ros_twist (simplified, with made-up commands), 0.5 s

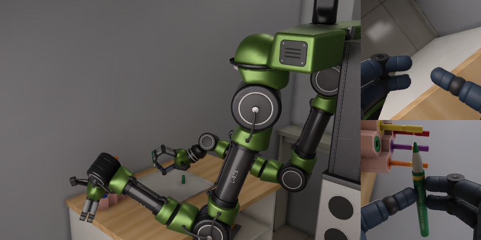R 645 46 139, 65 76 -2, -11 11 99, 7, tips 0 -12 129, 12 12 130, -12 11 130. L 561 415 93, 32 17 -93, 70 -70 11, 19, tips 0 19 130, 12 -18 131, -12 -17 131. Base. Camera -430 1055 781, 64 -70 -31, -73 -68 1

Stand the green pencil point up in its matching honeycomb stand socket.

right_twist: {linear: {x: 0.063, y: 0.084, z: 0.042}, angular: {x: 1.26, y: 0.60, z: -0.36}}
right_gripper: {position: 0.000}
right_thumb: {thumb_x: 0.000, thumb_y: 0.000, thumb_z: 0.000}
right_index: {index_x: 0.000, index_y: 0.000, index_z: 0.000}
right_middle: {middle_x: 0.000, middle_y: 0.000, middle_z: 0.000}
left_twist: {linear: {x: 0.000, y: 0.000, z: 0.000}, angular: {x: 0.00, y: 0.00, z: 0.00}}
left_gripper: {position: 0.019}
left_thumb: {thumb_x: 0.000, thumb_y: 0.000, thumb_z: 0.000}
left_index: {index_x: 0.000, index_y: 0.000, index_z: 0.000}
left_middle: {middle_x: 0.000, middle_y: 0.000, middle_z: 0.000}
cmd_vel: {linear: {x: 0.000, y: 0.000}, angular: {z: 0.000}}
